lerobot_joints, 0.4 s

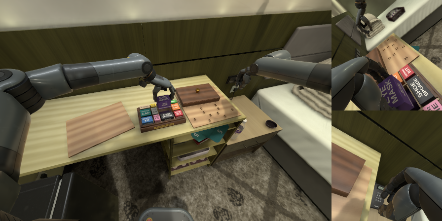R joints 86 72 -99 72 96 -38 21, 730 -420 140, -1 1 -100, 100 0 -1, 13, tips 17 32 124, 25 62 125, 6 62 124, -13 40 66. L joints 83 52 -78 93 107 -49 -22, 617 20 137, 0 0 -100, -29 96 0, 64, tips 16 -6 123, 27 -86 124, 6 -86 125, -14 -43 57. Torso joints 664. Base. Camera 131 1 558, 69 1 -73, 2 -100 0
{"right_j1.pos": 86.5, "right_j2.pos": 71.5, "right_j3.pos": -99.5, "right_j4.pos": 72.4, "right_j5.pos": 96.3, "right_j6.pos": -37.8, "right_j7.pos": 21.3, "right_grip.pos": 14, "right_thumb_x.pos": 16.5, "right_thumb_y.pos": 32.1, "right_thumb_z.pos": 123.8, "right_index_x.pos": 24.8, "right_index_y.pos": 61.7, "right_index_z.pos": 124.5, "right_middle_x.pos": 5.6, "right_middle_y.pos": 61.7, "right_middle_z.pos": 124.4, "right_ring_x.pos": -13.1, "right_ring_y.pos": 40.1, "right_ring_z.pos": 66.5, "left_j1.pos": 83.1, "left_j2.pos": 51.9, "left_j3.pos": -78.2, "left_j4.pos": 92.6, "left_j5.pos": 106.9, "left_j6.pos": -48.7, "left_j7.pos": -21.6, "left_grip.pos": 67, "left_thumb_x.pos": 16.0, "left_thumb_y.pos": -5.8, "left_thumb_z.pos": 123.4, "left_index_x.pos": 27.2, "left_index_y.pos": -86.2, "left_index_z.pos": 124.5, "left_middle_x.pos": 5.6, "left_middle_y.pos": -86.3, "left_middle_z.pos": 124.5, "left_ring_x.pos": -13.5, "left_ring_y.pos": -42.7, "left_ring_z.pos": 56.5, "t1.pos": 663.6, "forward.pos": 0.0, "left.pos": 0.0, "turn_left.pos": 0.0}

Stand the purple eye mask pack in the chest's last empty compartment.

{"right_j1.pos": 86.4, "right_j2.pos": 71.4, "right_j3.pos": -99.3, "right_j4.pos": 72.0, "right_j5.pos": 96.6, "right_j6.pos": -38.0, "right_j7.pos": 20.9, "right_grip.pos": 14, "right_thumb_x.pos": 16.6, "right_thumb_y.pos": 32.2, "right_thumb_z.pos": 123.8, "right_index_x.pos": 24.7, "right_index_y.pos": 61.7, "right_index_z.pos": 124.5, "right_middle_x.pos": 5.6, "right_middle_y.pos": 62.0, "right_middle_z.pos": 124.4, "right_ring_x.pos": -13.3, "right_ring_y.pos": 40.1, "right_ring_z.pos": 66.6, "left_j1.pos": 81.9, "left_j2.pos": 50.2, "left_j3.pos": -79.0, "left_j4.pos": 91.6, "left_j5.pos": 105.3, "left_j6.pos": -47.1, "left_j7.pos": -21.5, "left_grip.pos": 51, "left_thumb_x.pos": 15.7, "left_thumb_y.pos": -14.7, "left_thumb_z.pos": 123.5, "left_index_x.pos": 27.2, "left_index_y.pos": -82.2, "left_index_z.pos": 124.5, "left_middle_x.pos": 5.6, "left_middle_y.pos": -81.9, "left_middle_z.pos": 124.2, "left_ring_x.pos": -13.4, "left_ring_y.pos": -42.6, "left_ring_z.pos": 56.5, "t1.pos": 663.3, "forward.pos": 0.0, "left.pos": 0.0, "turn_left.pos": 0.0}
